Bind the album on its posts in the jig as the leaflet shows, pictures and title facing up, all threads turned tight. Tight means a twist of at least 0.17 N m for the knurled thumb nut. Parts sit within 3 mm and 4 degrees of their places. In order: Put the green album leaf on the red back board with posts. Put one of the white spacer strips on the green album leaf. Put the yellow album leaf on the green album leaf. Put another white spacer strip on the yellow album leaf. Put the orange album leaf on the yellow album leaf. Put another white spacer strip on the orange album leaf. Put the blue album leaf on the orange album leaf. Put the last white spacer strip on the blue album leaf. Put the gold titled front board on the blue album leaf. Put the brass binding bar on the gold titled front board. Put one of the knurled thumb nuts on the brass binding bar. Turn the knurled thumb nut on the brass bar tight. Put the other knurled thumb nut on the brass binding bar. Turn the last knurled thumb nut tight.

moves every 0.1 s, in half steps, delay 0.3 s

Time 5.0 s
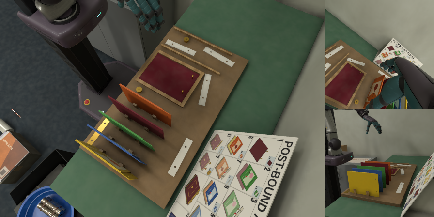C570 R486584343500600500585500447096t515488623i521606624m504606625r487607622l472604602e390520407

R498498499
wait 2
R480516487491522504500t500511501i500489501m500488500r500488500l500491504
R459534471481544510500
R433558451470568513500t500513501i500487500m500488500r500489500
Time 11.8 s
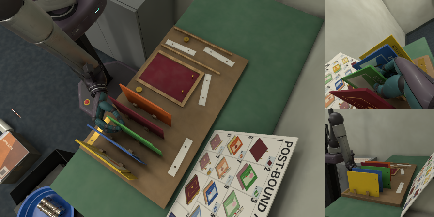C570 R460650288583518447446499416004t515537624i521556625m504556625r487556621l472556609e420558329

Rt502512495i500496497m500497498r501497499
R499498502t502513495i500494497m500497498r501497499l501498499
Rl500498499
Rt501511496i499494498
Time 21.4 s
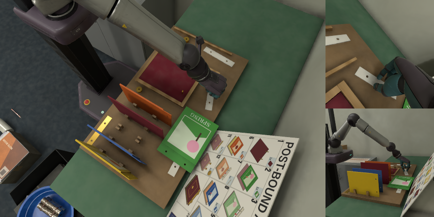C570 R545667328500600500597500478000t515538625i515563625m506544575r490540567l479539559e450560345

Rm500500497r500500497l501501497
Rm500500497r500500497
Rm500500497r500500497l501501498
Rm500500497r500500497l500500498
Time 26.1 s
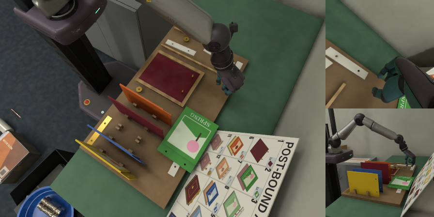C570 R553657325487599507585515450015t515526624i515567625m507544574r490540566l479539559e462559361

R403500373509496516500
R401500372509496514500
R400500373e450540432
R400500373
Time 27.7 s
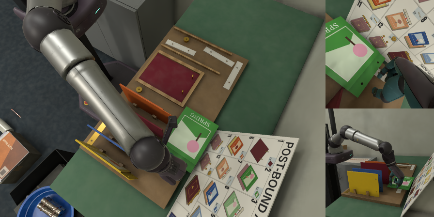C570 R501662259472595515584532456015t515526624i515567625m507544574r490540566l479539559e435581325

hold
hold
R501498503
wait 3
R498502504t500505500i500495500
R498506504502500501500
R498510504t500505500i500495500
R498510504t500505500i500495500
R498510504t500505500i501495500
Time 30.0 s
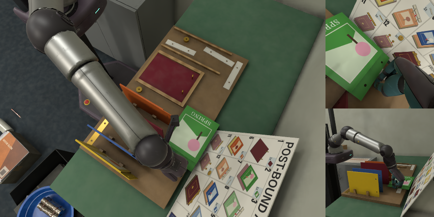C570 R503667262471594516584533457000t515540624i517551626m507544572r490540564l479539558e436581326

R521498536
R523498537t500504499i501496499
R522498539
R523498537
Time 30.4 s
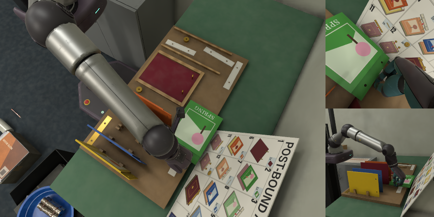C570 R507667268471594515584533457000t515540624i517551625m507544569r490541561l479540555e438578327

R521498536
R521498536
R521498536
R515498526
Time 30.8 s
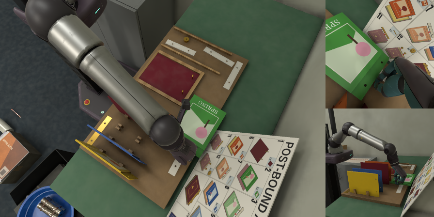C570 R511667274471594515584533456000t515539624i517551625m507544568r490541561l478540555e440575330

hold
hold
hold
hold
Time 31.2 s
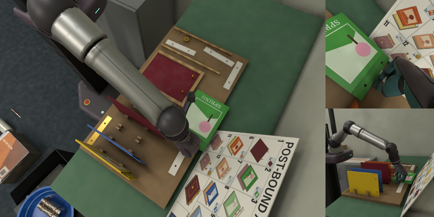C570 R515667279471594515584533457000t515539624i517551625m507544568r490541561l478540555e442573332

R491498504502506505500t500504498i500497499
R484500509504510509500
R483500514507514513500i501497499
R487500520507514513500
R498500524i501498499e511502506
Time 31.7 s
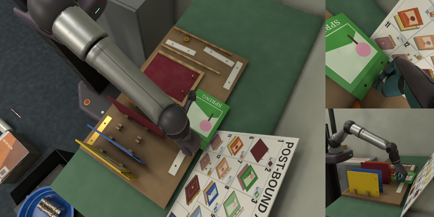C570 R515667280471594516583533456000t515539624i517551625m507544568r490541561l478540555e442573332

R509500530t500504499
R518500535502502501500
R520498534
R520498534
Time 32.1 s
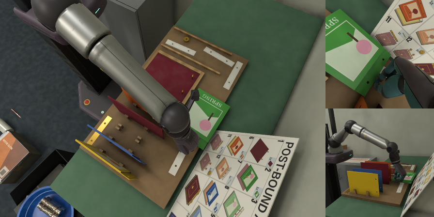C570 R513667283466592521578540451000t515538624i518549625m507544568r490541561l478540555e444572333

R520498534i500501500
R520498534
R520496534
R515484526498500499500
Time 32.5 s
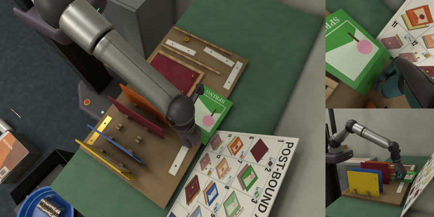C570 R516667288466591522577541451000t514537624i518548625m507544568r490541561l478540555e446571335

R515470522497502496500t500504498
R528462529492504489500i500501500
R543462542487506482500
R558470556482506474500
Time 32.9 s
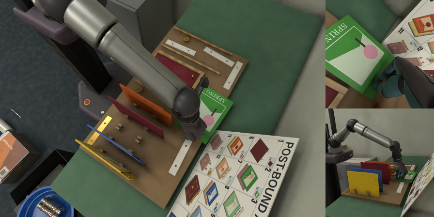C570 R519667293466591522577541451000t514538624i518548625m507544568r490541561l478540555e448569337

R569478567479508471500
R575490572479510468500
R577498576477510467500
R571502570478510470500
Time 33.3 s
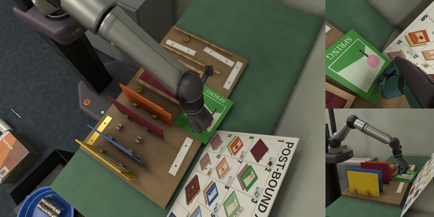C570 R526661299474595517578531447000t514537624i518548625m507544568r490541561l478540555e448562342

R563502561480508473500
R542500541487504482500i500502500
hold
Ri500502500
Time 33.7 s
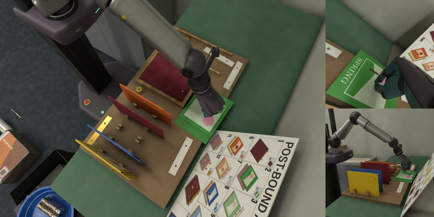C570 R539661310491599506579510440000t514537624i518548625m507544568r490541561l478540555e455556354

R499498502t500504499
Ri500502500
Ri500502500
Ri500502500
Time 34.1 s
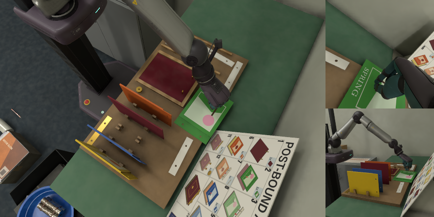C570 R545661315499600500578501438000t514537624i518549625m507544568r490541561l478540555e460555362

Ri500502500
R496500498i500502500
R495500497i500502500
Ri500502500
Ri500502500
Ri500502500
Rt500503499i500502500
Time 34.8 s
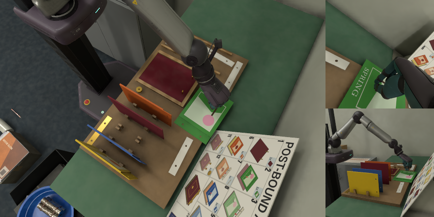C570 R545661315499600500578501438000t514537624i518549625m507544568r490541561l478540555e460555362

Ri500502500
Rt500501499i500507501
Rt499485503i498528505m499502513r499500504l501500501
Rt499458501i499554499m498522538r499505530l502498515
Rt499440492i502572485m497563543r496539552l499514541
Rt500445483i504556480m499576525r495579540l493555545
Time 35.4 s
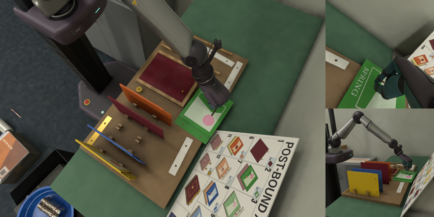C570 R545661314499600500578501438000t514537623i518551626m507544569r490541561l478540555e460555362

Rt500465483i504532483m500556503r496577513l489582514
Rt499483488m500524495r502550491l493565490
Rt500494494i501506494m500513495l498530483
Rt502497496i500505495r502508496l500509492
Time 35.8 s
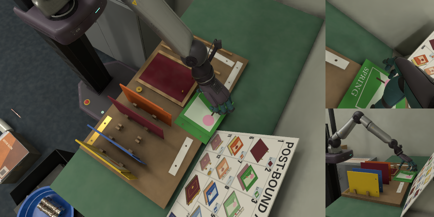C570 R545661314499600500578501438096t514473615i520623615m504611615r485597616l475574606e459555362

Rt505499498i500504495l500505494
Rt502500499i500503496
Rt499501500i500503496
Rt497501500i500502495
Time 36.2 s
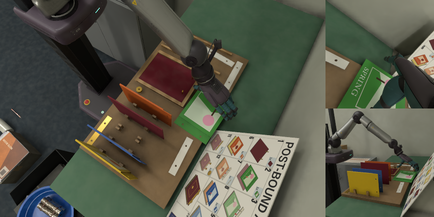C570 R545661314499600500578501438096t515463607i521629611m504630609r487630605l470622587e460555362

Rt499501500i500502496
Ri500500497
Rt501500500i500500498
R504504509
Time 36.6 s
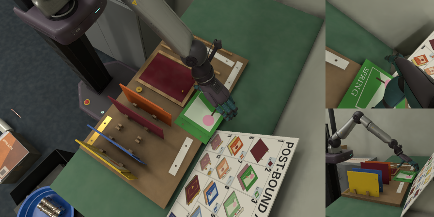C570 R545661314499600500578501438096t514464606i521630610m504630609r487630605l469625584e460555362

R520514527499498497500
R533524545499496497500
R540530556
R534526550498496499500
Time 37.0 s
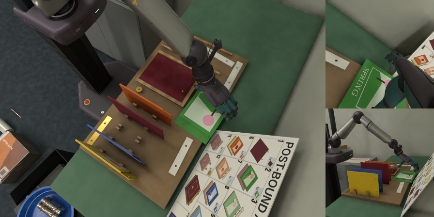C570 R545662315499600500578501438096t515464606i521630607m504630609r487630605l469625584e460555362

R521516532
R508508515500498500500
hold
hold
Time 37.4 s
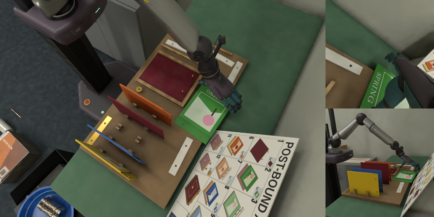C570 R551666323500600500580500440096t515464606i521630607m504630609r487630605l469625584e465558367

R498498499
R499498497
R506494476504498505500
R516488449509498514500
R524484426515496519500
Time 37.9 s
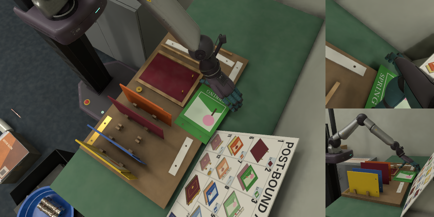C570 R552667324500600500580500440096t515464606i521630607m504630609r487630605l469625584e466559368

R527480417517496523500
R525482420518496521500
R521482427515496519500
R515486442512496516500
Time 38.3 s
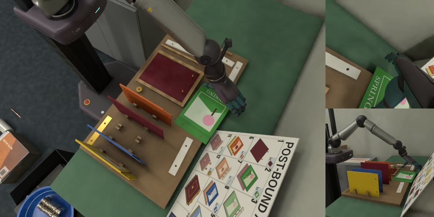C570 R554666318494600504581507441096t515464606i521630607m504630609r487630605l469625584e465564360

R507490463
hold
R497496496
hold
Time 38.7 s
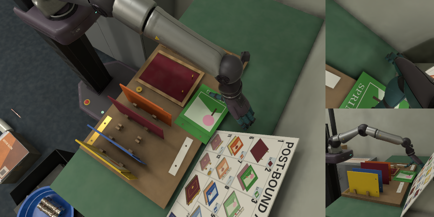C570 R558663306482598512580522444096t515464606i521630607m504630609r487630605l469625584e467582351

hold
Rt497503503i502499501m500499501r498499502l498498503
Rt498505504l498498502
Rt498505504i502497502m499497501r498497502
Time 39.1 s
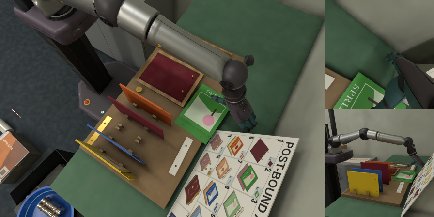C570 R558663304480597514580524445096t515464606i521630607m504630609r487630605l469625584e468587351

Rt498504503i502497502m498498501r498496502l498498503
Rt498503503i502499502m498499502r498496502l499497503
Ri502499501m498499501r498496502l499497503
Rt499502502i502499501m499499501r498496502l499497503
Rt499503502i502498501m500499501r498496502l498499501
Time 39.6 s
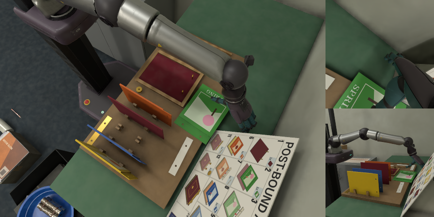C570 R559663304480597514580524445096t513469611i523627609m503628610r485627607l468621589e468587351

Rt499503502i501499501r498496502l498499501
Rt500503502i500499501m500499501r499496502l499499501
Rt500502502i500499501m500499501r500496502
Ri500499501m500499501r500496502l500498501
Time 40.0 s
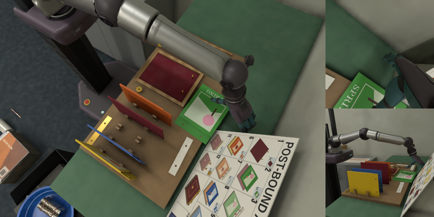C570 R559663304480597514580524445096t511472614i526626610m501627611r482622610l466617592e468587351

Rt499501501i500499501m500499501r500496502l501498502
Rt497502501i500498501m500499501r500496501
R497502501t486503499i499490506m500491506r502487505l502494505
R497510501i499490506m500491506r502488505l503491507
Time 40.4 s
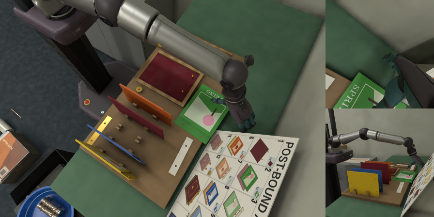C570 R559663304480597514580524445096t510475616i526625611m502626613r481617612l465616593e468587351

R497512501i499490506m500490506r501489504l503491506
R497510501i499490505m500489505r501488504l502492505
Ri499489504m500489504r501488503l502491505
Ri499488504m501488504r501488503
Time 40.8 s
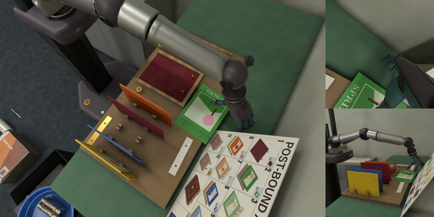C570 R559663304480597514580524445096t499478616i526616617m502619618r483606617l467610599e468588351

Ri499489503m501488503r501488502l502493504
Ri499490503m501488503r501488501l502492503
Ri499489503m500488503r502488501l502492503
Ri499489502m500488502r502488500l502495502
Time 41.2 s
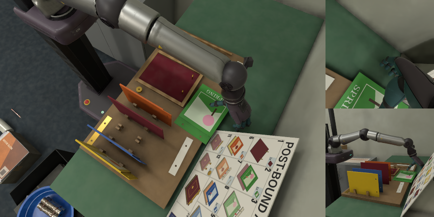C570 R559665304480597514580524445096t496479616i524603622m502605623r484591621l470599605e468589351

Ri499488502m500488501r501489500
R495496502i499488501m501487500r501488499
Ri499488501m501487500r501489499
Ri499487499m501488499r501492499
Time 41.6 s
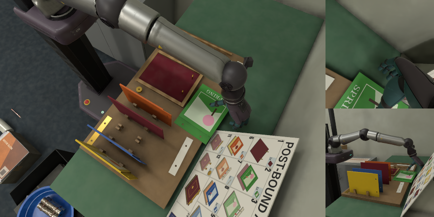C570 R559665304480597514580524445096t496479616i523589626m503589627r486576623l472590609e468589351

R497498501i499487499m500488499
Ri499487498m500488498
Ri500491499m500490498r500499500
Ri500495499
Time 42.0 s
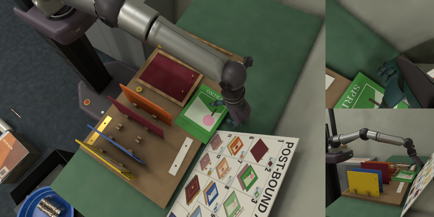C570 R558665304480597513580524445079t496479616i522573627m504573627r487562622l472589609e468588351

R496502503i500498500
R495508502
R495512502
R495514502
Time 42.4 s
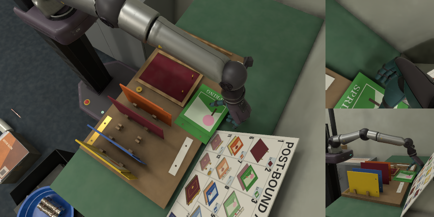C570 R559665304480597514580524445066t496479616i521560625m504560625r488560622l472589609e468588351

R495514502
R495512502
R495512502
R497510501
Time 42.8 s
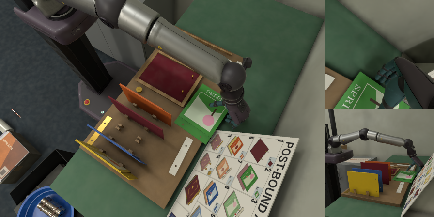C570 R558666304480597514580524445066t496479616i521560626m504560625r488560622l472589609e468588351

R497508501
hold
hold
hold
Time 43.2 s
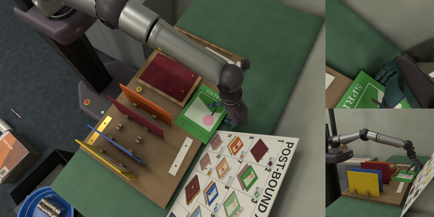C570 R558669305480597514580524445066t496479616i521560626m504560625r488560622l472589609e468589351

R494504503502500501500
R491510504
R486510509
R482506513
R478500515
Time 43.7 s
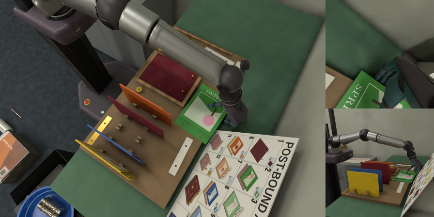C570 R558670305480597514580524445066t496479616i521560626m504560625r488560622l472589609e468590351

R476496514502500501500
R481488510
R487478507501500503500
R491466504501500503500
